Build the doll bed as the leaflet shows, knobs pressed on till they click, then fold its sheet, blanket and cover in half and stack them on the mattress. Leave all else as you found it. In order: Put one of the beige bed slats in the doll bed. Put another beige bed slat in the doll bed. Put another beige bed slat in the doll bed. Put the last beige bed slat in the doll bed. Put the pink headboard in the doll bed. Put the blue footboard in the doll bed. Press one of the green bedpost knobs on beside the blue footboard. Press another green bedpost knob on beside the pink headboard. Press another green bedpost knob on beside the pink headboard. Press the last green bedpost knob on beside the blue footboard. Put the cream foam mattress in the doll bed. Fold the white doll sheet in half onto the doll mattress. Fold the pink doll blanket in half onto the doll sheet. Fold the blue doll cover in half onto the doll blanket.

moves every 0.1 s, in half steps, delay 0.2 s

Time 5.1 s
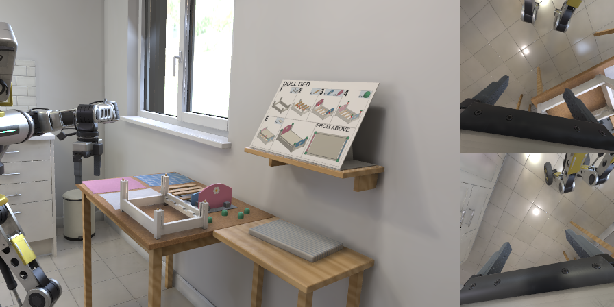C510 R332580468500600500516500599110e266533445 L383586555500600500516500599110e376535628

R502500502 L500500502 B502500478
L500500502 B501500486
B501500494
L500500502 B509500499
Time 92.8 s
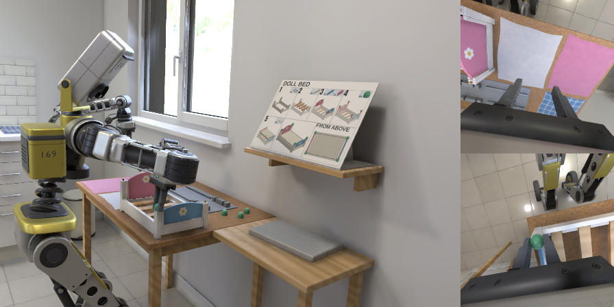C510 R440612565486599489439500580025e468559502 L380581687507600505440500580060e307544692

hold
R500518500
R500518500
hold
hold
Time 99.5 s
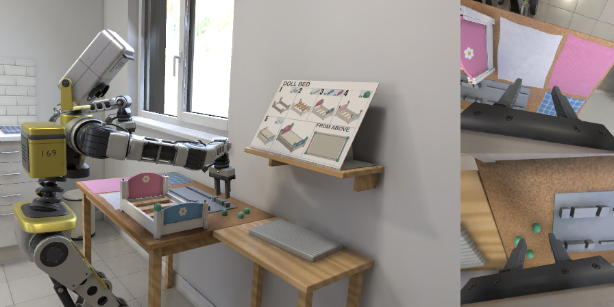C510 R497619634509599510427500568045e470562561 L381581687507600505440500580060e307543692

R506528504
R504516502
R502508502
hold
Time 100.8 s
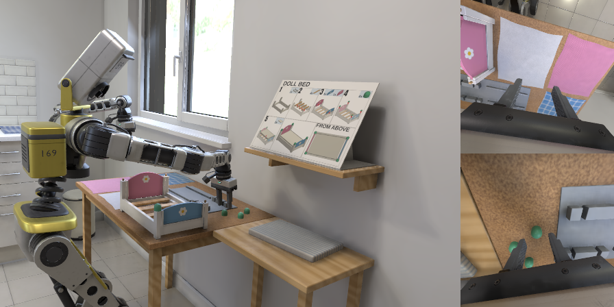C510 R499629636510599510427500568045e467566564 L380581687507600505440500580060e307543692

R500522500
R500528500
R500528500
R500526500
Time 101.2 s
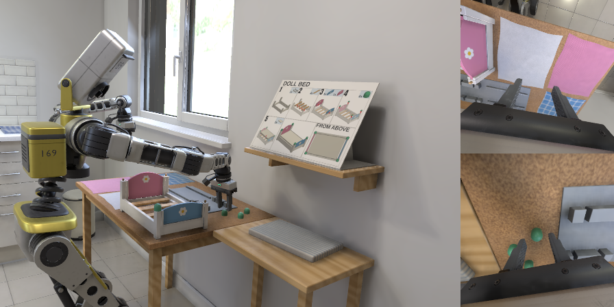C510 R499633636510599510427500568045e467568565 L380581687507600505440500580060e307543692

R500520500
R500512498
R500504500
hold
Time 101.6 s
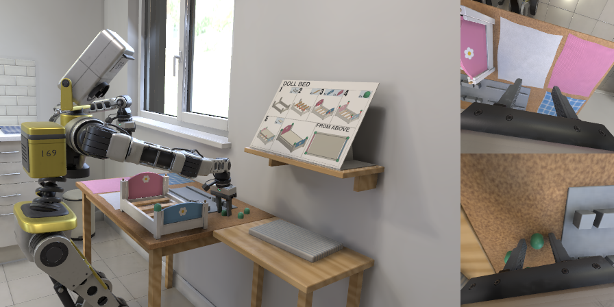C510 R499638636510599510427500568045e465570566 L380581687507600505440500580060e307543692

hold
R500500500500500500460
R500500500500500500460
R500500500500500500470
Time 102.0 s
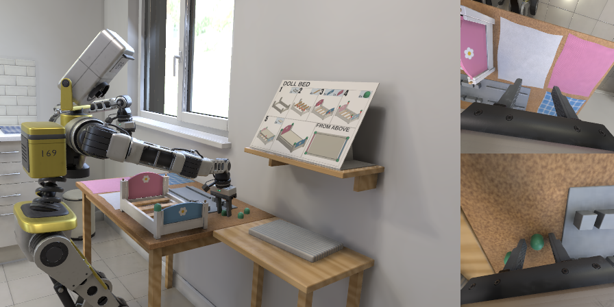C510 R499638636510599510427500568044e465570566 L380581687507600505440500580060e307543692

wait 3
R500492500
R500480500
R502460500
R500444500
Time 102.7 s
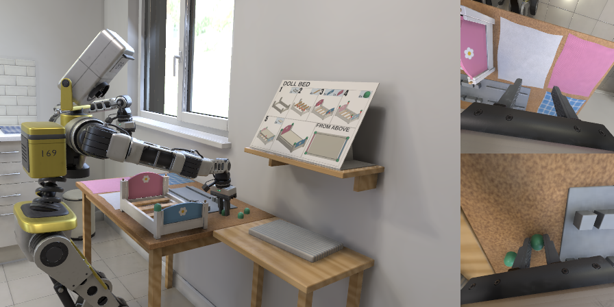C510 R499638636510599510427500568025e465570565 L381581687507600505440500580060e307543692

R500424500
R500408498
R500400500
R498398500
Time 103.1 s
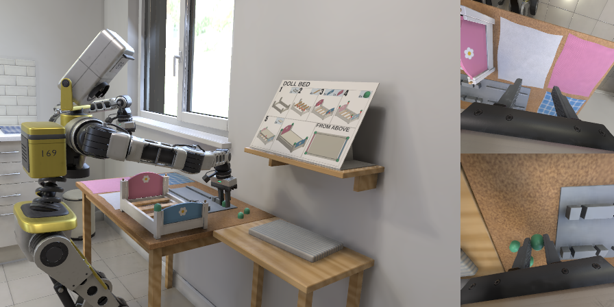C510 R499626636510599510427501568025e468565563 L381581687507600505440500580060e307543692

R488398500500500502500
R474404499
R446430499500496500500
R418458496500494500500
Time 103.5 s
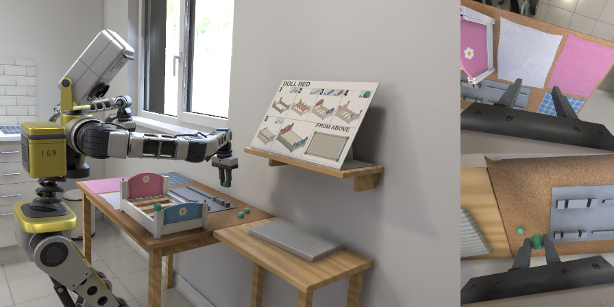C510 R498604636510599510427500568025e470554562 L381581687507600505440500580060e307543692

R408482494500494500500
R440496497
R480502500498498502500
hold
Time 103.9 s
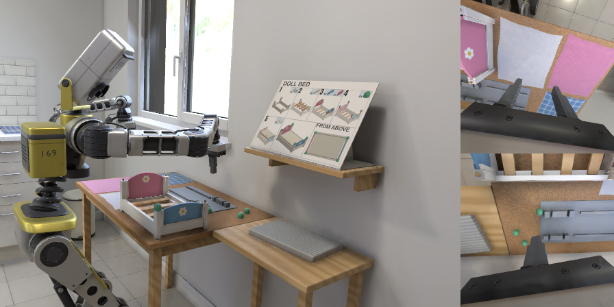C510 R483593635510599511424500565000e472550558 L380581687507600505440500580060e307543692

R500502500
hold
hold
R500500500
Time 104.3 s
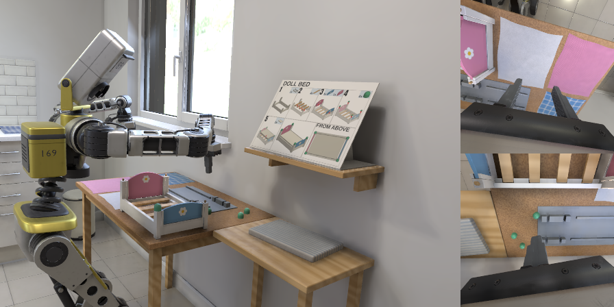C510 R481593635509599510424500565000e472550558 L380581687507600505440500580060e307543692

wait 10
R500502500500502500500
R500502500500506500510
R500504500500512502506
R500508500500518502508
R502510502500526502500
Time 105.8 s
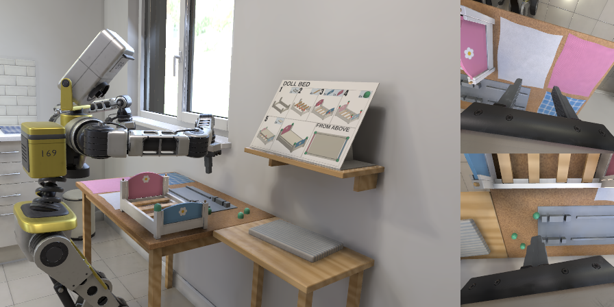C510 R481593635509599510425500566000e472550558 L380581687507600505440500580060e307543692

R502512502500530502504
R502512500500534502500
R502512500500534502504
R502512500500534504500
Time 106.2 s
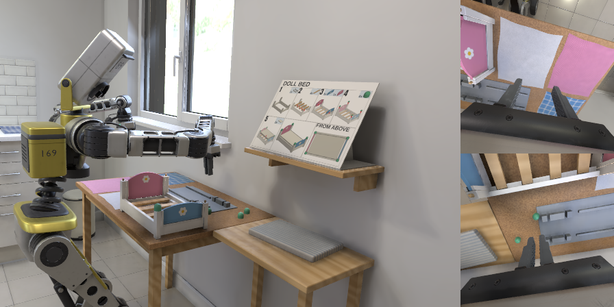C510 R481595635509599509438499578010e471551559 L380581687507600505440500580060e307543692

R502514500500534504503
R500514500500534502500
R500514502500534502504
R502512502500536504500
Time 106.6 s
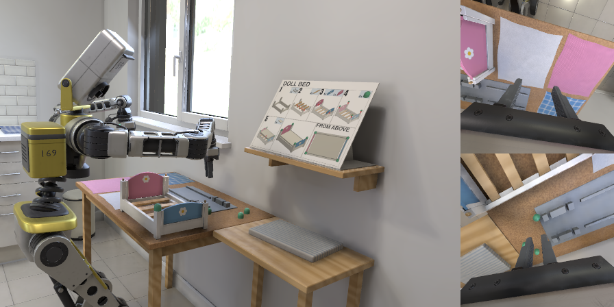C510 R481598635509599506460498592017e471553560 L380581687507600505440500580060e307543692

R502512500500536504504
R502512500502534502500
R500514500502534502503
R500514502500534504500
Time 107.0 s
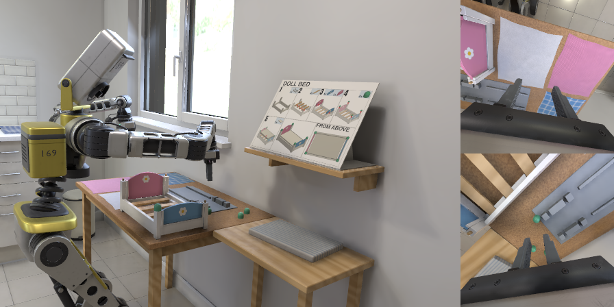C510 R481601635508600504486497599025e470554562 L380581687507600505440500580060e307543692

R502512502500534504504
R502512502500534502500
R502512500500534502504
R500514500500534502500
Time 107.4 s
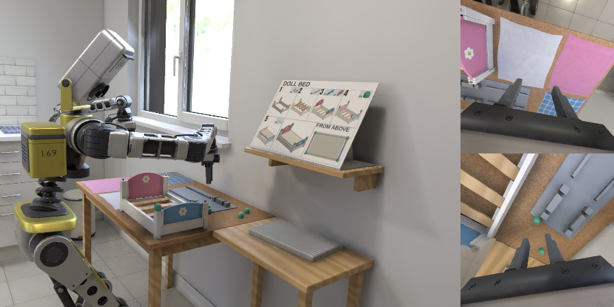C510 R482604636506600502512497599032e469556563 L380581687507600505440500580060e307543692

R500514500500534504503
R500514502500534504500
R500512502500534502504
R502512502500534502500
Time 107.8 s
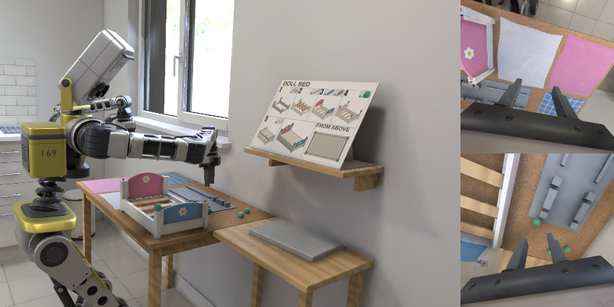C510 R482606636505600501538497593039e469557564 L380581687507600505440500580060e307543692

R502512502502536504504
R500512500502536504500
R500514500500534502503
R502522502500530502500
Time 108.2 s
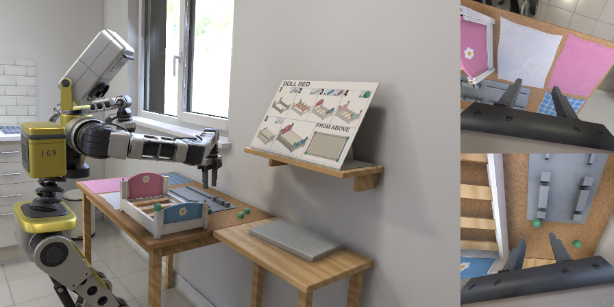C510 R482609636502600500561498580047e468559565 L380581687507600505440500580060e307543692

R500532502500526502500
R500546500500518502500
R500554500500508500500
R500552500500502500500
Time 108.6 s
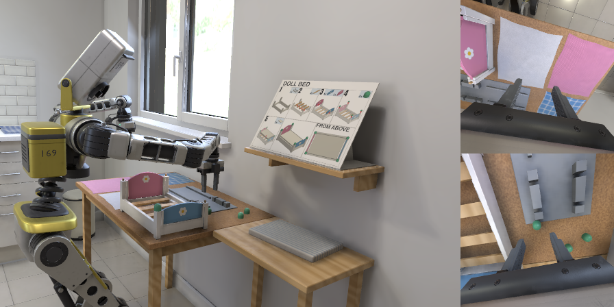C510 R482614636500600500577500563050e467561566 L380581687507600505440500580060e307543692

R500544500
R500530500
R500518500
hold
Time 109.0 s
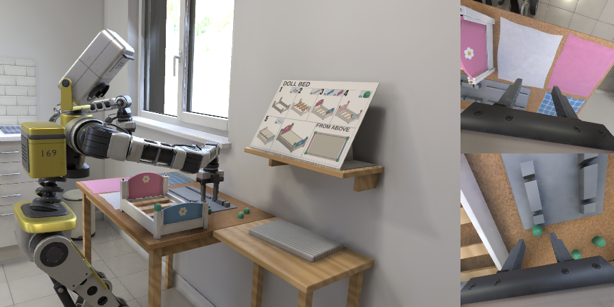C510 R482625636500600500580500560050e466566566 L380581687507600505440500580060e307543692

hold
hold
R502500500
hold
R500500500
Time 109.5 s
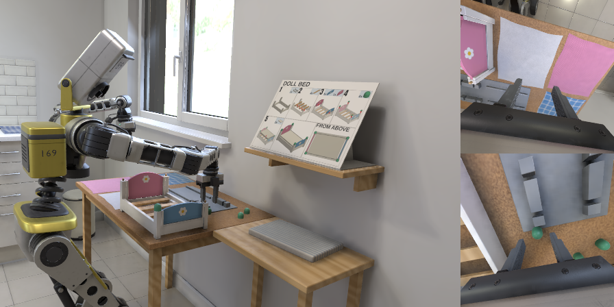C510 R482627636500600500580500560050e466567566 L380581687507600505440500580060e307543692

hold
hold
R500502500502502502500
R500502500504502504500
R502504498508500506500
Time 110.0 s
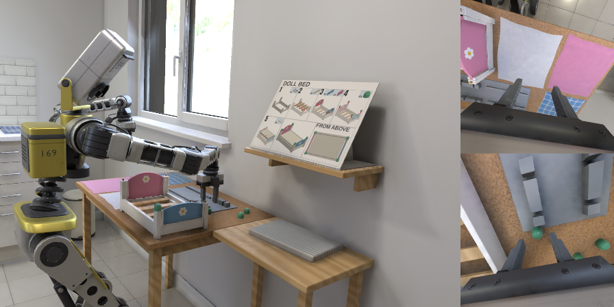C510 R482627636500600500580500560050e466567566 L380581687507600505440500580060e307543692

R502506498512498508497
R500508498512500508500
R500506498512500508500
R500504498512500510500
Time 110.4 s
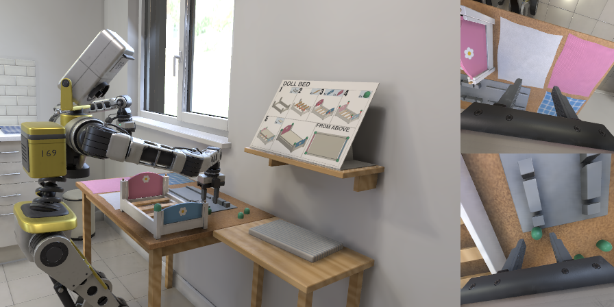C510 R482628636496600505580500560047e467569563 L380581687507600505440500580060e307543692

R502506496514500510500
R502506498514500508500
R502506498512500508497
R500506498512500510500
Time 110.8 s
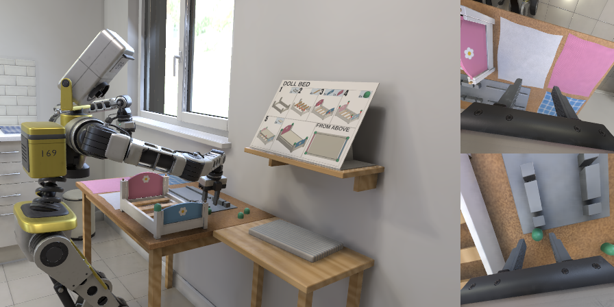C510 R483629636489598515580500560047e468571558 L380581687507600505440500580060e307543692

R502508498512500510500
R500514500510500508500
R498522504508500506500
R496524506
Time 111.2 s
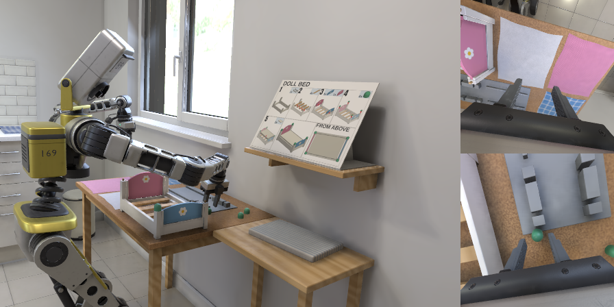C510 R483631635482596524580500560044e468574554 L380581687507600505440500580060e307543692

R494524506
R496520506
R496516504
R498508502
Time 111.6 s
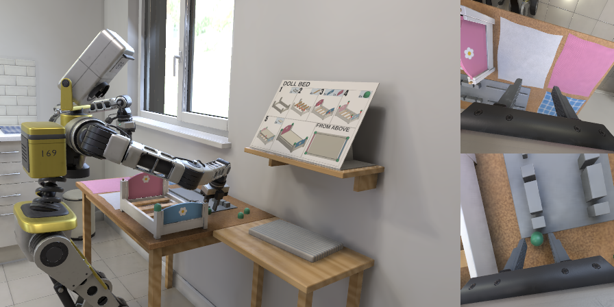C510 R482636636479594527580500560044e467577554 L380581687507600505440500580060e307543692

hold
hold
R500500500500500500460
R500500500500500500460
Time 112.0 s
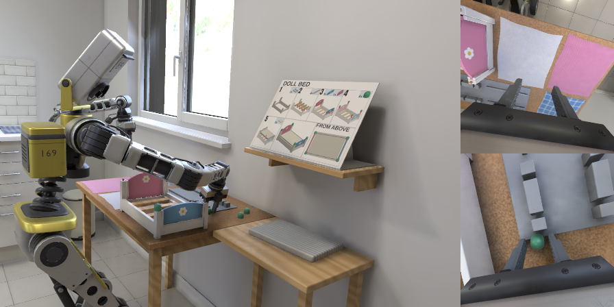C510 R482638637479594527580500560044e467577555 L380581687507600505440500580060e307543692

R500500500500500500471
hold
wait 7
R502494498
R504488496496500498500
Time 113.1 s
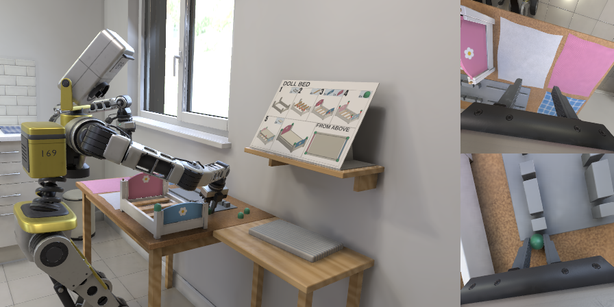C510 R482638637479594527580500560025e467577555 L380581687507600505440500580060e307543692

R504482496494500494500
R502480496494500494500
R504478492492500496500
R506480492492500496500
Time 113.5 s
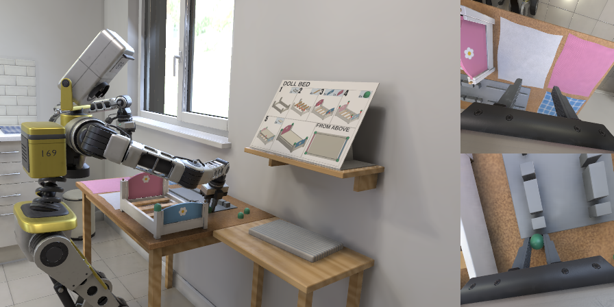C510 R482635636482595524580500560025e467576555 L380581687507600505440500580060e307543692

R504482496494500496500
R502488498496500496500
hold
R500498500
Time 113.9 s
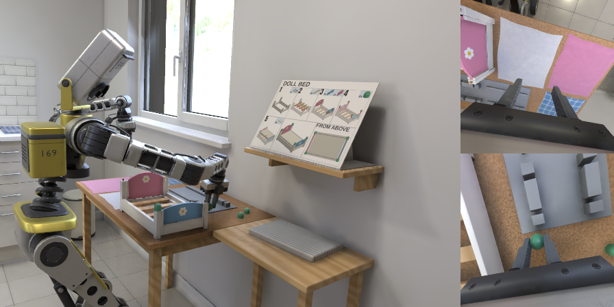C510 R483631635485597520580500560025e468573556 L380581687507600505440500580060e307543692

hold
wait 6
R498496498
R496492498500496500500
R494484496498494498500
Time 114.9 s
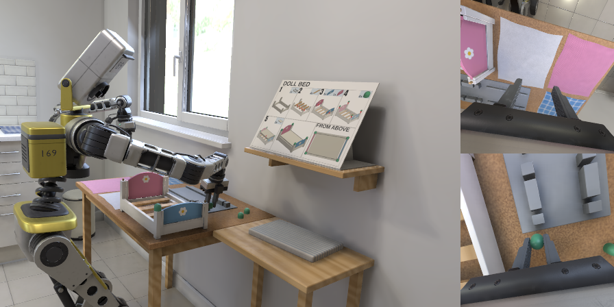C510 R483630635486597519580500560025e468573556 L380581687507600505440500580060e307543692

R490476496496490498500
R486468492496486496500
R482460492496484496500
R480456490494482496500
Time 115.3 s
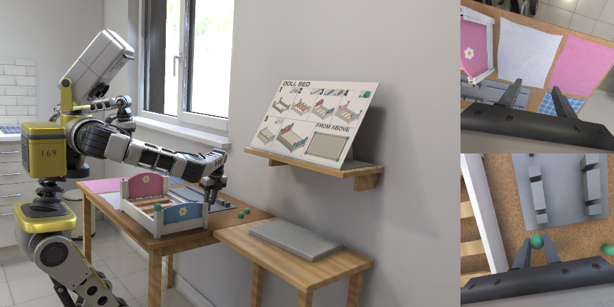C510 R482626634486598517576500565025e469571555 L380581687507600505440500580060e307543692

R476458491494480496500
R474460491496480496500
R470464491496480496500
R468468493496478496500e500496502
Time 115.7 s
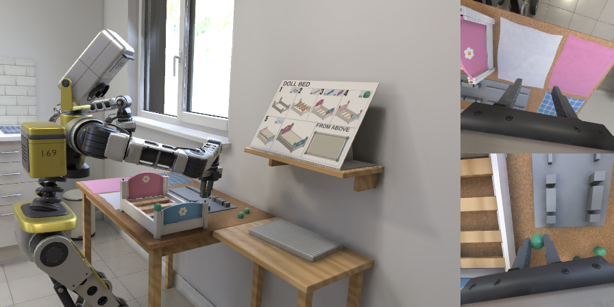C510 R477617632488599512566499575025e471567554 L380581687507600505440500580060e307543692

R464474495496478496500e500494504
R460480497498478498500e500494504
R458484497500478498500
R456488499500478498500
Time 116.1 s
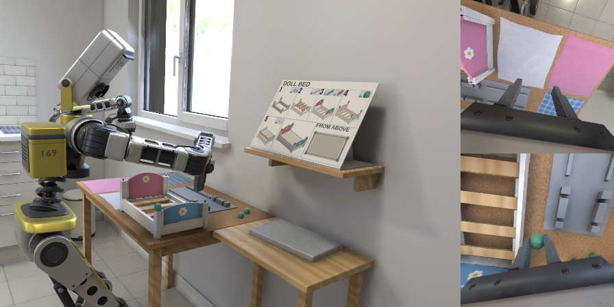C510 R470610630490599507554499584025e471564555 L380581687507600505440500580060e307543692

R456490499500478498500
R456490499498478498500
R456488497498478498500
R454488499500478498500
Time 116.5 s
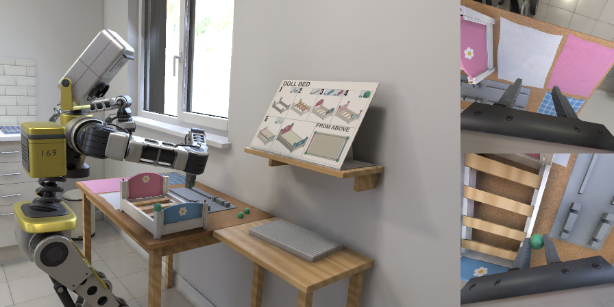C510 R460608630490599506539498592025e471564555 L380581687507600505440500580060e307543692

R454490499500476498500
R454490499500476498500
R454490499500478498500
R456490497500478498500
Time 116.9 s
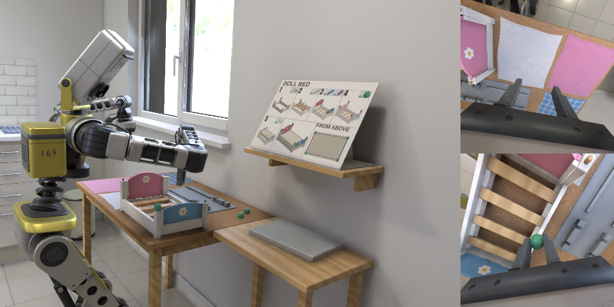C510 R450605630491600504522498598025e470563558 L380581687507600505440500580060e307543692

R456490499500478498500
R456490499500478498500
R456490499498478498500
R454490499498478498500
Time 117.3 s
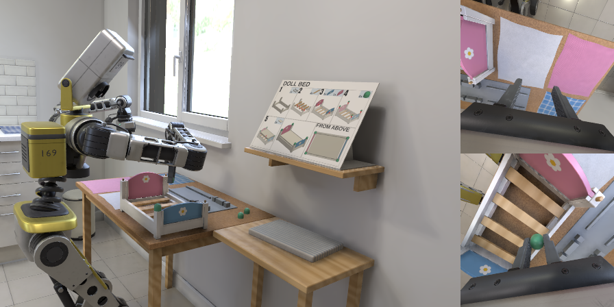C510 R440603629493600503505498600025e469562561 L380581687507600505440500580060e307543692

R454490499500478498500
R454490499500478498500
R456488499500476498500e494482520
R456488499500476498500e493468522
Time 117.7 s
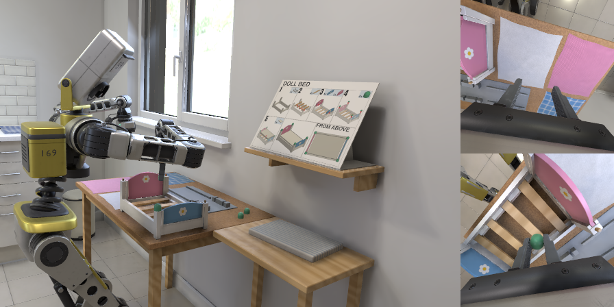C510 R431601629494600501489498599025e468561566 L380581687507600505440500580060e307543692

R454490497500478498500
R454490497500478498500
R456490499500478498500
R456490499500478498500
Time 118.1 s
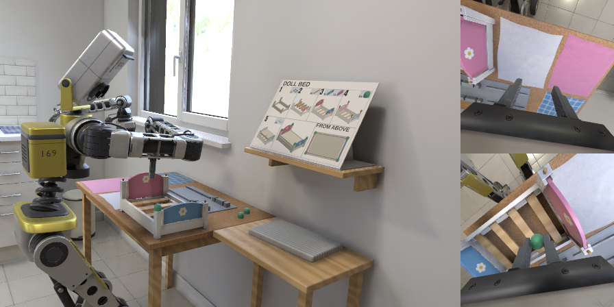C510 R421599629496600500472499596025e466556571 L380581687507600505440500580060e307543692

R456490499500478498500
R454490501500478498500e479476532
R452492503500478498500e481464528
R450496503500482500500e475474531
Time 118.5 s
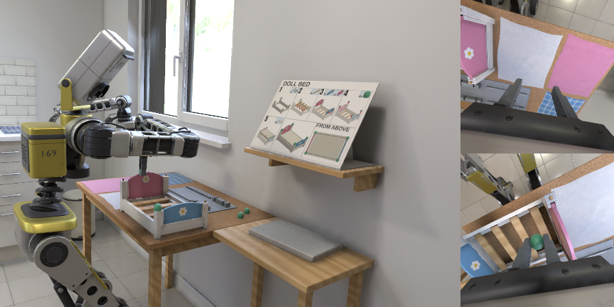C510 R411596628498600500456499590025e462555576 L380581687507600505440500580060e307543692

R448500505500486500500
R452506509500488500500
R456506511500490500500
R462510509500494500500
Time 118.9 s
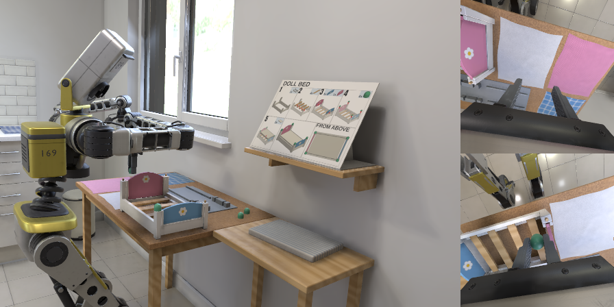C510 R400596629499600499444500583025e457549583 L380581687507600505440500580060e307543692

R468514507500494500500
R480518506
R492520502
R500516500
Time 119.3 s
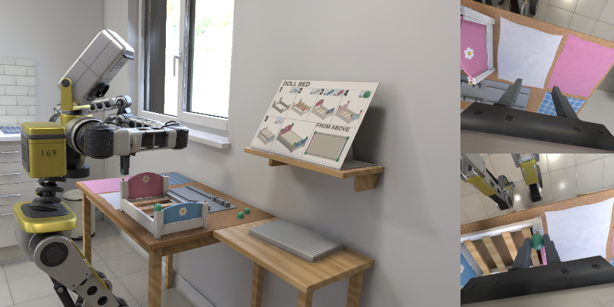C510 R392599631499600499440500580025e451550589 L380581687507600505440500580060e307543692

R500510500
hold
R500502500
hold
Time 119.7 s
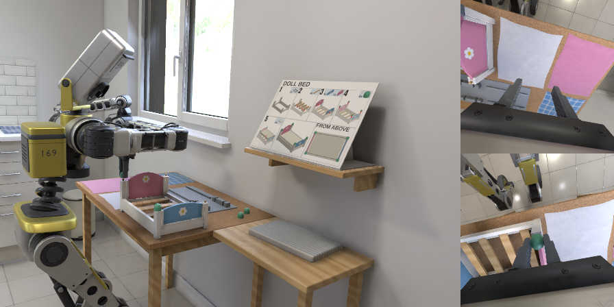C510 R392602631499600499440500580025e451552589 L381581687507600505440500580060e307543692

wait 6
R500502500
R500504500
R500506500
R500506500
R500508500
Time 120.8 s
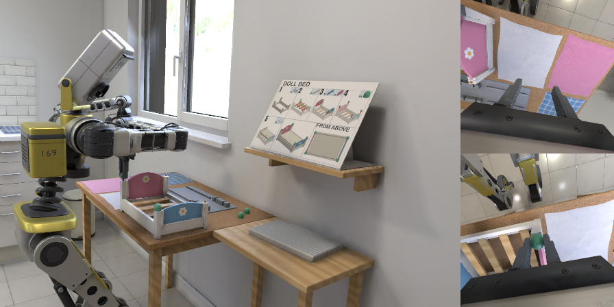C510 R392602631499600499440500580025e451552589 L380581687507600505440500580060e307543692

R502508500
R502508500
R500506500
hold
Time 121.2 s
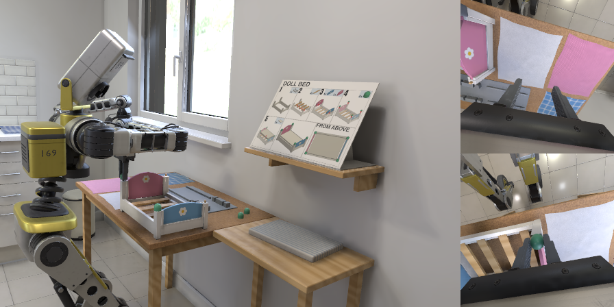C510 R392603631499600499440500580025e451553589 L380581687507600505440500580060e307543692

hold
hold
hold
R500502500
R500506500
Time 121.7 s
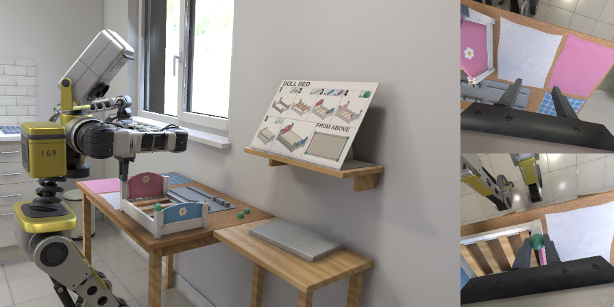C510 R392604631499600499440500580025e451553589 L380581687507600505440500580060e307543692

R500506500
R500508500
hold
R500510500
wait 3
R502512500
R502514500
hold
hold
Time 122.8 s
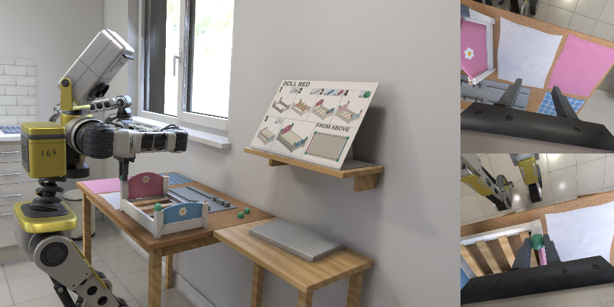C510 R392605631499600499440500580025e451553589 L380581687507600505440500580060e307543692

hold
R502514502
R502516500
hold
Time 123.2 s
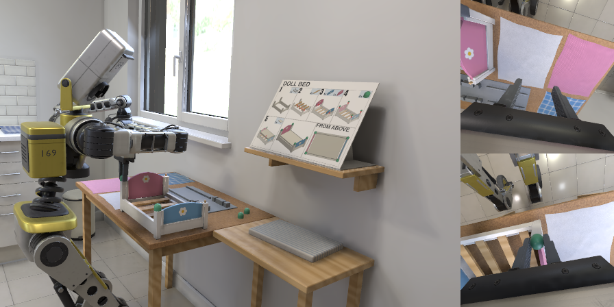C510 R392605631499600499440500580025e451554589 L380581687507600505440500580060e307543692

R502518500
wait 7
R502514500
R502510500
R502506500
R502500500
R502496500
R502494500
R500494500
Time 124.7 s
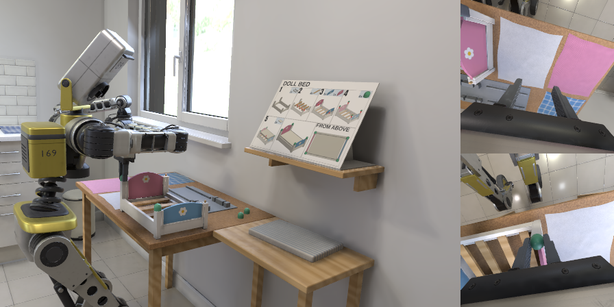C510 R392605631499600499440500580025e451553589 L380581687507600505440500580060e307543692

R500494500
hold
hold
hold
hold
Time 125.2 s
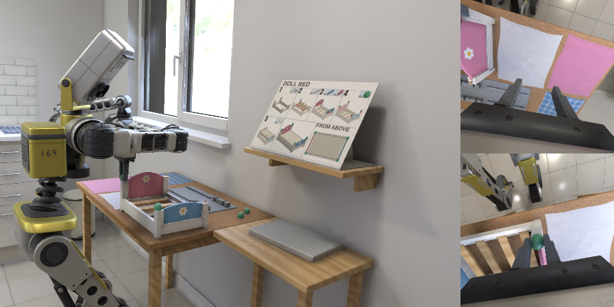C510 R392604631499600499440500580025e451553589 L381581687507600505440500580060e307543692

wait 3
R500498500
R500500500
R500502500
R500502500500500498520
hold
R500500500500500500500
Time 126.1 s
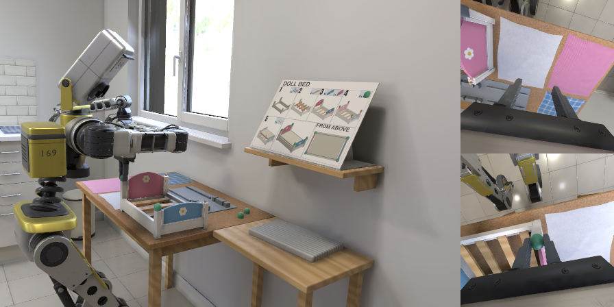C510 R392605631499600499440500580028e451553589 L380581687507600505440500580060e307543692

hold
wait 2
R500492500
R500482500
R502464500
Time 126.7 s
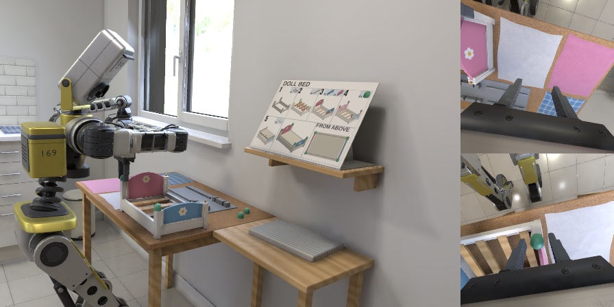C510 R392605631499600499440500580045e451553589 L380581687507600505440500580060e307543692

R508450500
R532450499502500498500
R560460495502500496500
R584482494502500496500
